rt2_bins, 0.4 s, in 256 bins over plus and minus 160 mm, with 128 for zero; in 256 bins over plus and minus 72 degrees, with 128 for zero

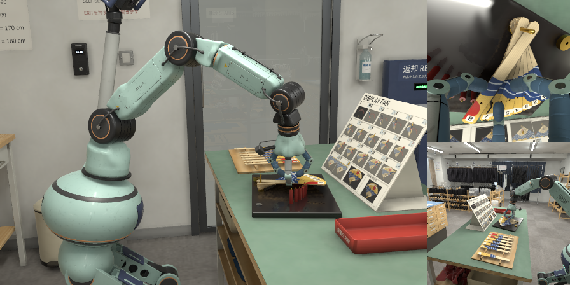R 488 -290 54, 10 20 -97, 36 91 23, 37, tips 0 -26 133, 23 13 133, -23 13 132. Base. Camera 110 -1499 452, 12 97 -22, 99 -13 -3

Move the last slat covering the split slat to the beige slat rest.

0 128 128 119 128 128 127 189 128 128 128 128 128 128 128 128 128 128 128 128
